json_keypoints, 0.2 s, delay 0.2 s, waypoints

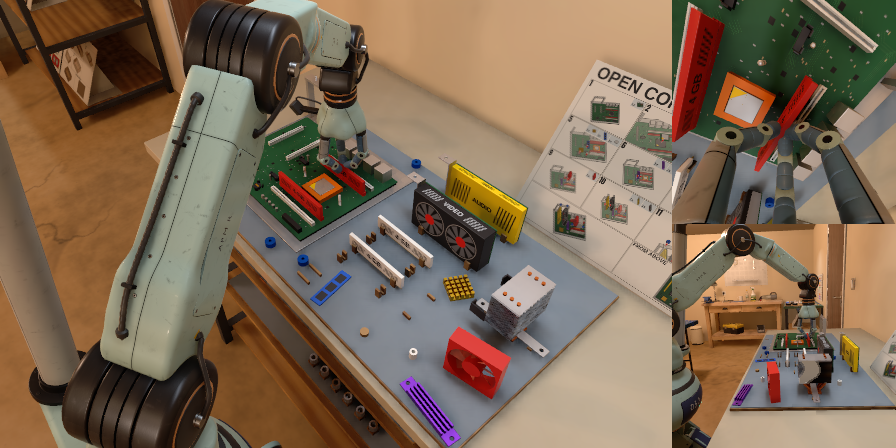R 478 303 57, 1 1 -100, 100 0 1, 2, tips 0 -12 145, 5 5 145, -5 5 145. Base. Camera -29 -344 726, 42 56 -71, 78 -63 -4
{"arm": {"points": [476.4, 302.2, 176.7, 466.8, 303.1, 56.6, 488.6, 303.0, 56.9], "thumb": [0.0, -12.3, 145.1], "index": [5.1, 4.7, 145.5], "middle": [-5.5, 4.9, 144.6]}, "base": [0.0, 0.0, 0.000]}

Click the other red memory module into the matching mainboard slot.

{"arm": {"points": [476.5, 302.4, 171.0, 466.4, 302.5, 51.0, 486.4, 302.6, 51.0], "thumb": [0.0, -5.0, 141.7], "index": [-3.9, -1.0, 139.4], "middle": [2.7, -0.8, 139.6]}, "base": [0.0, 0.3, 0.001]}
